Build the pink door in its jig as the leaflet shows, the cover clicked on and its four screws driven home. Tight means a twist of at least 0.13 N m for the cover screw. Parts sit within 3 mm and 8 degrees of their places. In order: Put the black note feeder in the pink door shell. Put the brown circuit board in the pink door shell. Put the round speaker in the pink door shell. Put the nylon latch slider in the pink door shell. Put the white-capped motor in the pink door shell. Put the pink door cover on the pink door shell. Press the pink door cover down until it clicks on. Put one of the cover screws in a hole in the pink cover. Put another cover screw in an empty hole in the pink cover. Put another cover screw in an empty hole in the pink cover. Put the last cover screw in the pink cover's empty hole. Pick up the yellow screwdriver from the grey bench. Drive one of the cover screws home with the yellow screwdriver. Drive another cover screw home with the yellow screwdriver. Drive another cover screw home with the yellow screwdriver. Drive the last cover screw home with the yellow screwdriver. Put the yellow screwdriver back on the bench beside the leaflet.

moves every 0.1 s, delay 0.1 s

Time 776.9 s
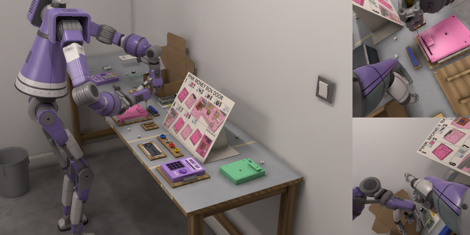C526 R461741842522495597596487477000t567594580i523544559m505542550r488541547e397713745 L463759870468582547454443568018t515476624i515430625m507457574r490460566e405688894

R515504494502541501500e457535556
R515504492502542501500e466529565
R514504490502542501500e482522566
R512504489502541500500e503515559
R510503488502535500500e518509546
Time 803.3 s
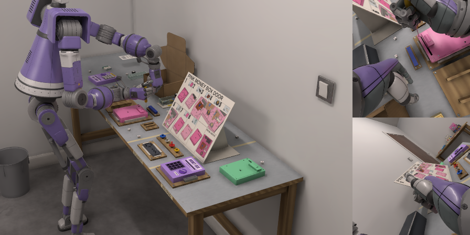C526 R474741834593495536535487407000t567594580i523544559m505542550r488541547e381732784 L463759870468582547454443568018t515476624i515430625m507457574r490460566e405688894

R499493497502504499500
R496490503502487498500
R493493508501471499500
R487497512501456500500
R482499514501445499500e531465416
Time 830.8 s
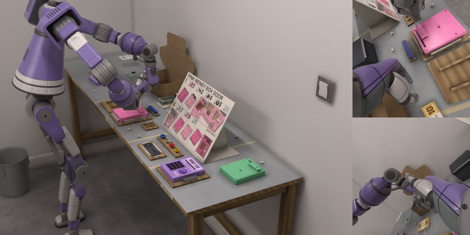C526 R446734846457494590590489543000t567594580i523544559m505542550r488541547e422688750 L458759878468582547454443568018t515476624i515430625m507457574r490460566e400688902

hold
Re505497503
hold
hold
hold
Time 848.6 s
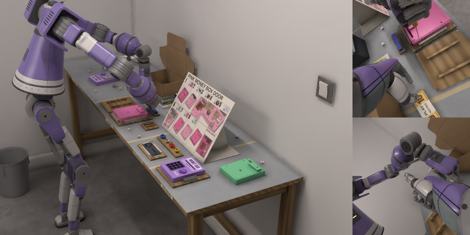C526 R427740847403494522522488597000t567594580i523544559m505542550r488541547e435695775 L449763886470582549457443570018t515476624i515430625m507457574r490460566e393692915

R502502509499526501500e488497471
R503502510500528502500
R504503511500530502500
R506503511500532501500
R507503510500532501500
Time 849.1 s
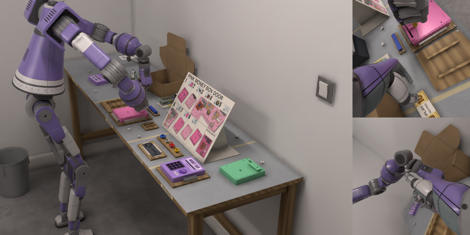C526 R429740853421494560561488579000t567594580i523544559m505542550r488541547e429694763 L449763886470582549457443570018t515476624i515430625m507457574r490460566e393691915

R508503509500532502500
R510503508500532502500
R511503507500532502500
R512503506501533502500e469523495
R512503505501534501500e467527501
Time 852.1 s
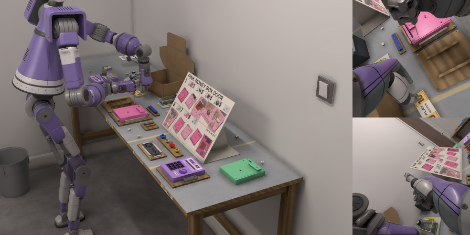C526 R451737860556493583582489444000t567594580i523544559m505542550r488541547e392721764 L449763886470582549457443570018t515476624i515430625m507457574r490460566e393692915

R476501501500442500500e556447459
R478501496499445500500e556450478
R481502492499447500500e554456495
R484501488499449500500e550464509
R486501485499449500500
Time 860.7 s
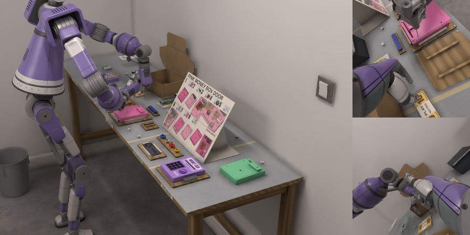C526 R438740861484494598598487516000t567594580i523544559m505542550r488541547e404708754 L449763886470582549457443570018t515476624i515430625m507457574r490460566e393692915

R514504502501533502500e459531516
R514504501501534502500e458533524
R514503498501536501500e457533533
R515503496502538501500e458532542
R515503495502538501500e463528550
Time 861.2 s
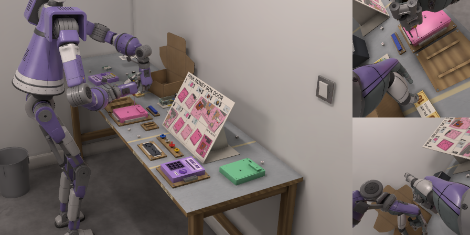C526 R448740861542494590590487457000t567594580i523544559m505542550r488541547e384724766 L449763886470582549457443570018t515476624i515430625m507457574r490460566e393691915

R514504493501539501500e468524557
R513503491501539500500
R512503490502537500500
R509503489502533500500
R507503490502527500500
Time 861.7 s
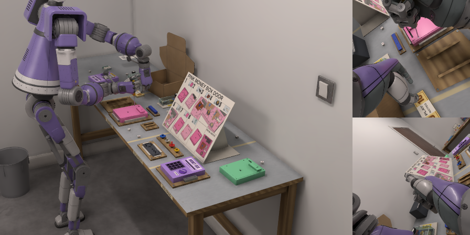C526 R456740856586494550549488414000t567594580i523544559m505542550r488541547e373731790 L449763886470582549457443570018t515476624i515430625m507457574r490460566e393691915

R503499493502516500500
R500495497501504499500
R497493502501487499500
R493495509501471499500e507496449
R487498512501456499500e518488425
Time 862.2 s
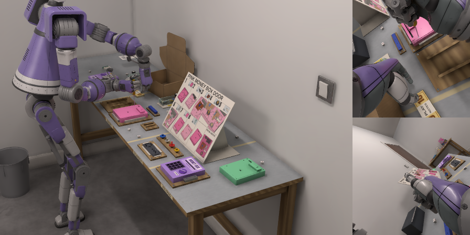C526 R458739853593494535534489407000t567594580i523544559m505542550r488541547e371732797 L449763886470582549457443570018t515476624i515430625m507457574r490460566e393691915

R482499513500446499500e534475415
R477499511500440500500e551460415
R476499507500440500500
R477501502500442500500
R478502497499445500500
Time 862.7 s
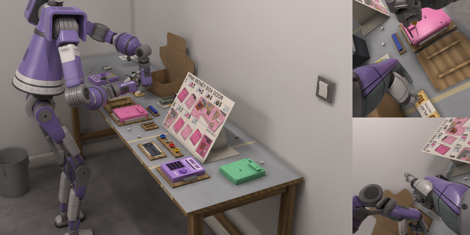C526 R444737862517492598598488482000t567594580i523544559m505542550r488541547e398712755 L449763886470582549457443570018t515476624i515430625m507457574r490460566e393691915

R481501491499447500500
R483501487499447500500
R485501484499446500500
R487501481499443499500
R490501480498445499500
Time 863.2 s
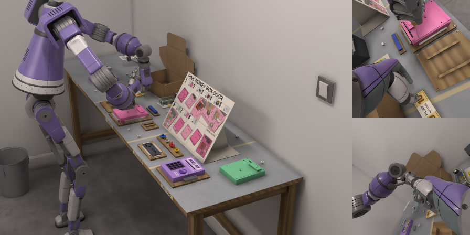C526 R431738855430492571571488569000t567594580i523544559m505542550r488541547e426696761 L449763886470582549457443570018t515476624i515430625m507457574r490460566e393692915

R495501483498455500500
R498501487498468500500
R499502491499477499500
R500502495500486499500
hold
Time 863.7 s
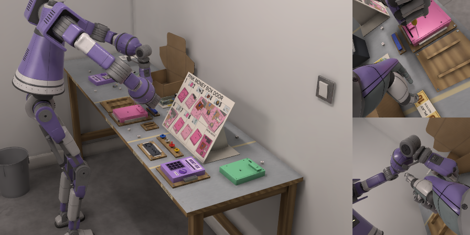C526 R427739846402493518519490598000t567594580i523544559m505542550r488541547e434696777 L449763886470582549457443570018t515476624i515430625m507457574r490460566e393692915

hold
hold
R500501501
R500503501
R499505499
R498505498500501500500
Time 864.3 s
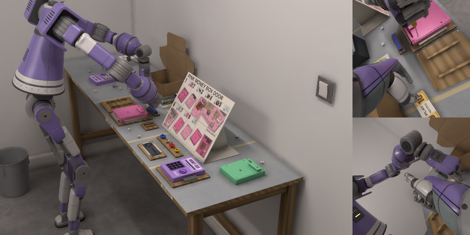C526 R427740845401494513513489599000t567594580i523544559m505542550r488541547e435697780 L449763886470582549457443570018t515476624i515430625m507457574r490460566e393692915

R498504501500507500500
R498503505500514501500e495498483
R500503508500521501500
R501503510500526502500
R503503511500531502500
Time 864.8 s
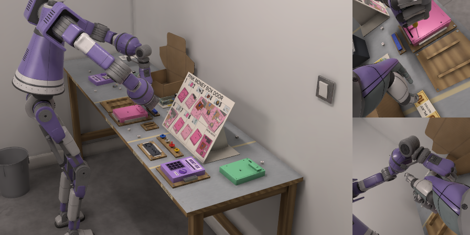C526 R427740849406495534534488593000t567594580i523544559m505542550r488541547e431696770 L449763886470582549457443570018t515476624i515430625m507457574r490460566e393691915

R504503512499534502500
R506503511500535502500
R507503511500534502500
R509503510500534502500
R511503509500535502500
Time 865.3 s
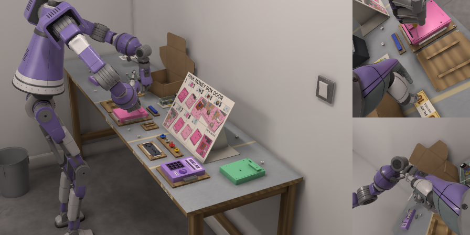C526 R432740857441495580580487558000t567594580i523544559m505542550r488541547e418699756 L449763886470582549457443570018t515476624i515430625m507457574r490460566e393691915

R511503507501534502500
R512503506501534502500e462526497
R512504504501532502500
R512504504501532502500
R513504502501533502500
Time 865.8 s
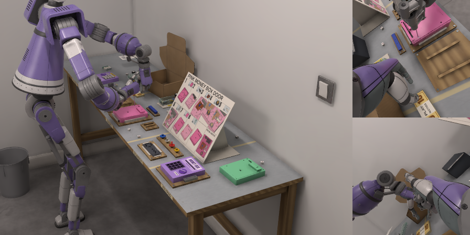C526 R440740861495494600599487504000t567594580i523544559m505542550r488541547e399712755 L449763886470582549457443570018t515476624i515430625m507457574r490460566e393692915

R514504500501534502500
R514504498501536501500
R514503497502537501500
R515503495502538501500e463526552
R515503493502539501500e471522558
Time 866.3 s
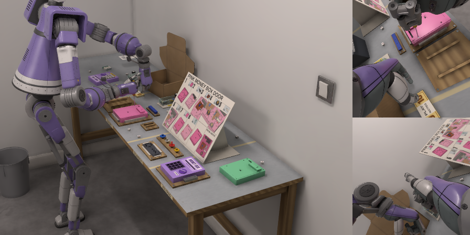C526 R449740861548494587586487451000t567594580i523544559m505542550r488541547e379725768 L449763886470582549457443570018t515476624i515430625m507457574r490460566e393692915

R513503491502539501500
R511503490501537500500
R509503490501532500500e497505553
R506503491502526500500e509502539
R503499493502516499500e509501521
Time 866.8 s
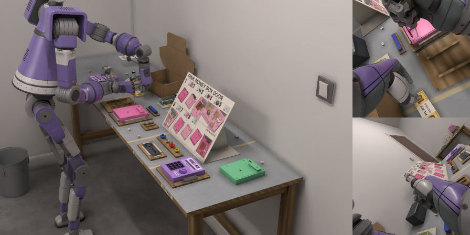C526 R458740854593494537536488407000t567594580i523544559m505542550r488541547e371732799 L449763886470582549457443570018t515476624i515430625m507457574r490460566e393691915

R500495497501504499500e503501502
R497493502501488499500e501499476
R493494508501472500500e501495452
R487497512501456500500e509488428
R482499514501445500500
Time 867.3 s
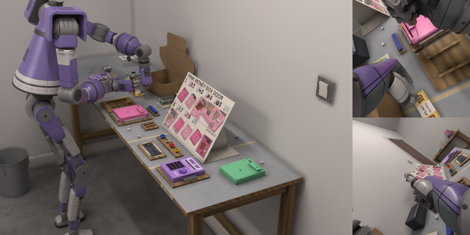C526 R457738854588494546545489412000t567594580i523544559m505542550r488541547e372732791 L449763886470582549457443570018t515476624i515430625m507457574r490460566e393691915

R477500511500439499500
R476500507500440499500
R477501501500442500500
R479502496499446501500
R481501491499448500500
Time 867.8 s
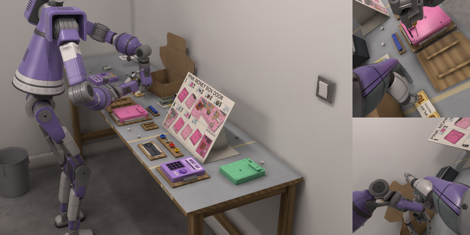C526 R442737862506492599599488493000t567594580i523544559m505542550r488541547e397713755 L449763886470582549457443570018t515476624i515430625m507457574r490460566e393692915

R483501488499448500500
R486501485499447500500
R488501481499444499500
R490501480498445499500
R494501482498454500500e532496549
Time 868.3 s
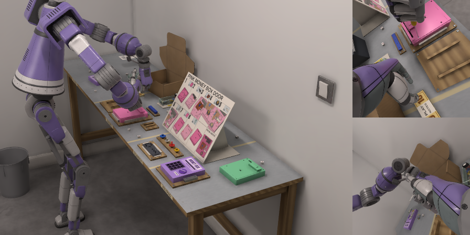C526 R429738852417493555556488582000t567594580i523544559m505542550r488541547e429696765 L449763886470582549457443570018t515476624i515430625m507457574r490460566e393692915

R498501487499466500500
R500502491500477499500
R499503495500486499500
R500501498
hold
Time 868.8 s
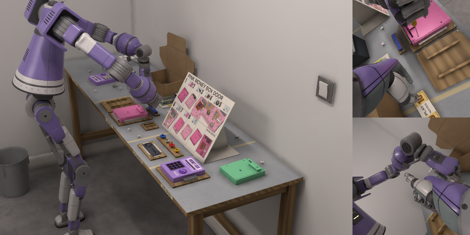C526 R427739845401494513514489598000t567594580i523544559m505542550r488541547e435696780 L449763886470582549457443570018t515476624i515430625m507457574r490460566e393692915

hold
hold
R500502500
R500503500
R498504499
R497505499500501500500
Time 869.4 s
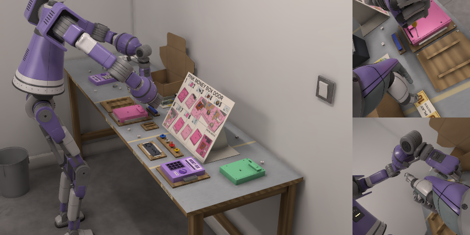C526 R428740845401494513513489598000t567594580i523544559m505542550r488541547e435697780 L449763886470582549457443570018t515476624i515430625m507457574r490460566e393692915

R498504501500507500500
R499503505499514501500
R500503508499521501500
R501503510500526502500
R503503511500531502500
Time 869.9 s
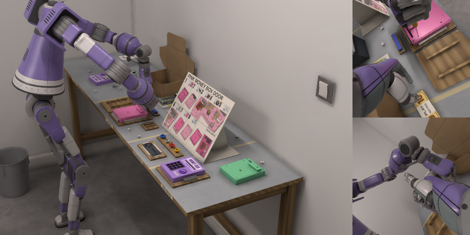C526 R427740848405495530530488595000t567594580i523544559m505542550r488541547e433696773 L449763886470582549457443570018t515476624i515430625m507457574r490460566e393692915

R504503512500533502500
R506503511500534502500
R508503511500535502500
R509503510500535502500
R510503509500534502500
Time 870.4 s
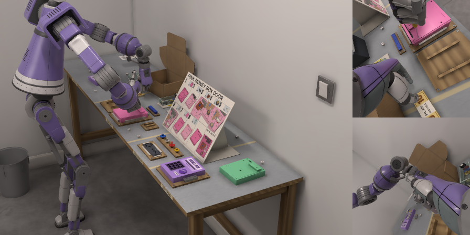C526 R432740857441495581580487558000t567594580i523544559m505542550r488541547e418700755 L449763886470582549457443570018t515476624i515430625m507457574r490460566e393692915

R511503507501533502500
R511503506501533502500e462526498
R512504505501533502500e458528503
R513504504501532502500
R513504502501533502500
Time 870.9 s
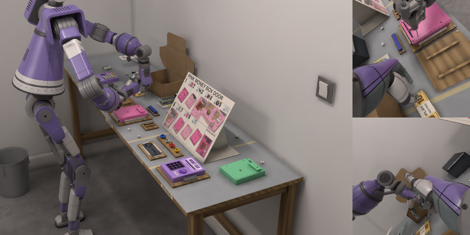C526 R439740861489494599599487510000t567594580i523544559m505542550r488541547e403709753 L449763886470582549457443570018t515476624i515430625m507457574r490460566e393692915

R513504500501534501500
R514504498501536501500
R515503497502537501500
R515503494502539501500e461526554
R514503492502539501500e470521559
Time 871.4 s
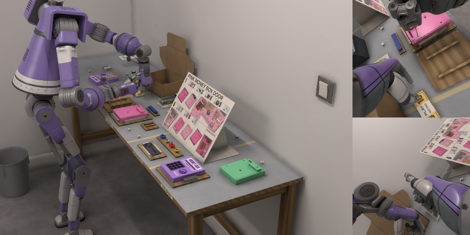C526 R449740861548494587587487451000t567594580i523544559m505542550r488541547e378725768 L449763886470582549457443570018t515476624i515430625m507457574r490460566e393692915

R513504491502539501500e484515560
R512504490501537500500e496510558
R509504490501532500500e504506550
R507503491502527500500e510503539
R503499493502516500500e509501520
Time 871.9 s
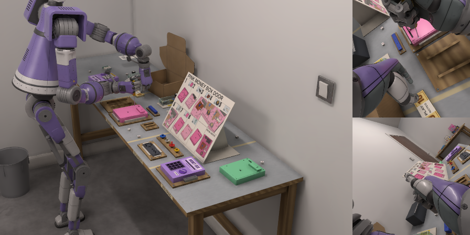C526 R458740854593494536536488407000t567594580i523544559m505542550r488541547e372732799 L449763886470582549457443570018t515476624i515430625m507457574r490460566e393692915

R500495497501504499500
R496493503501487498500
R493494508501471499500
R487497511501456500500
R482499513501446500500
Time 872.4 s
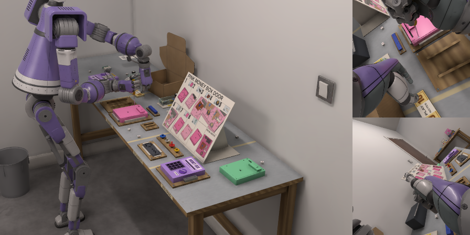C526 R457738855588494547546489412000t567594580i523544559m505542550r488541547e373732790 L449763886470582549457443570018t515476624i515430625m507457574r490460566e393692915

R477500511500440499500
R476500507500440499500
R476500502499442500500
R479501497499446501500
R482501491499448500500
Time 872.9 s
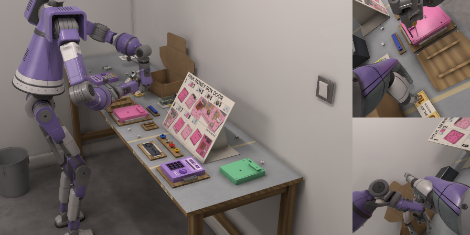C526 R442737862506492600599488493000t567594580i523544559m505542550r488541547e398712755 L449763886470582549457443570018t515476624i515430625m507457574r490460566e393692915

R484501487499448500500
R485501484499446500500
R487501481499443499500
R490502480498445499500
R494501482498455500500
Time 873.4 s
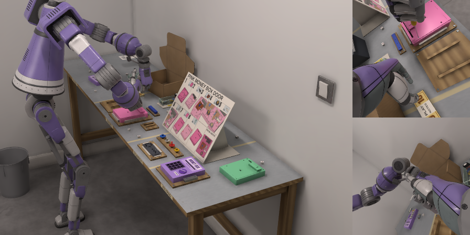C526 R429738852417493555555487582000t567594580i523544559m505542550r488541547e429696766 L449763886470582549457443570018t515476624i515430625m507457574r490460566e393692915

R498501487499467500500
R499502491499477499500
R500503495500486499500
hold
R500501500500498500500
